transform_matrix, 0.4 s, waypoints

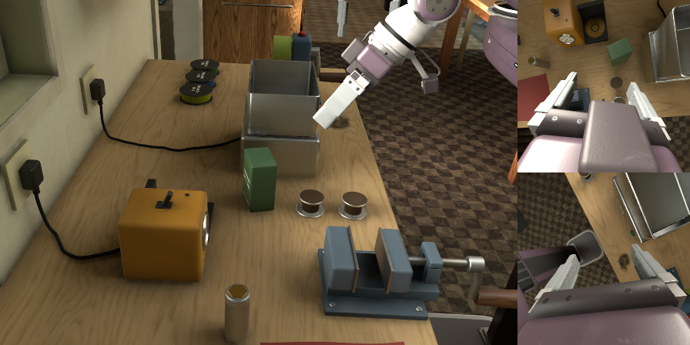R 407 -112 255, 1 37 -93, 95 -30 -11, 94. L 510 219 218, 57 2 -82, -28 -94 -21, 94. Camera 621 963 556, 0 -85 -53, -100 -3 4
right matrix: 0.317 0.948 0.010 0.407 0.880 -0.298 0.369 -0.112 0.353 -0.108 -0.930 0.255; gripper: 0.094
left matrix: 0.777 -0.277 0.565 0.510 -0.350 -0.937 0.021 0.219 0.524 -0.214 -0.825 0.218; gripper: 0.094

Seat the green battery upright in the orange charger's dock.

right matrix: 0.317 0.948 0.010 0.407 0.880 -0.298 0.369 -0.111 0.353 -0.108 -0.929 0.255
left matrix: 0.684 -0.622 0.380 0.583 -0.620 -0.771 -0.146 0.184 0.384 -0.136 -0.913 0.187
